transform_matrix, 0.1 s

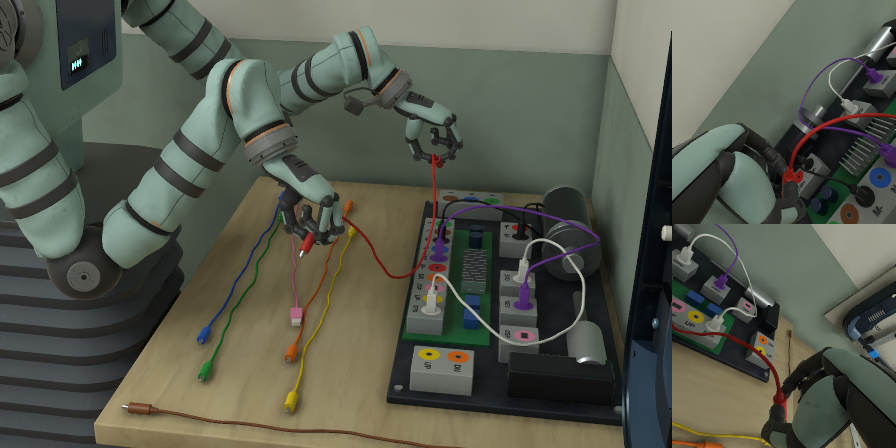R 417 -168 997, -3 -4 -100, 90 -43 0, 3, tips 15 27 90, 16 47 91, 5 38 52. L 552 157 997, 21 3 -98, -97 9 -20, 3, tips 15 -27 91, 15 -47 93, 6 -38 52. Base. Camera 615 -1199 1484, -15 90 -40, 99 16 1
right matrix: 0.425 0.905 -0.026 0.417 0.904 -0.426 -0.044 -0.168 -0.051 -0.005 -0.999 0.997; gripper: 0.003; thumb: 0.015 0.027 0.090; index: 0.016 0.047 0.091; middle: 0.005 0.038 0.052
left matrix: -0.081 -0.975 0.207 0.552 -0.995 0.089 0.034 0.157 -0.051 -0.204 -0.978 0.997; gripper: 0.003; thumb: 0.015 -0.027 0.091; index: 0.015 -0.047 0.093; middle: 0.006 -0.038 0.052
base: 0.000 0.000 0.000

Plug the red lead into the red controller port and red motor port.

right matrix: 0.353 0.936 -0.011 0.423 0.934 -0.351 0.063 -0.160 0.055 -0.032 -0.998 1.002; gripper: 0.000; thumb: 0.016 0.034 0.087; index: 0.017 0.040 0.087
left matrix: -0.122 -0.964 0.235 0.553 -0.987 0.142 0.071 0.156 -0.102 -0.224 -0.969 1.004; gripper: 0.000; thumb: 0.018 -0.047 0.079; index: 0.020 -0.029 0.079
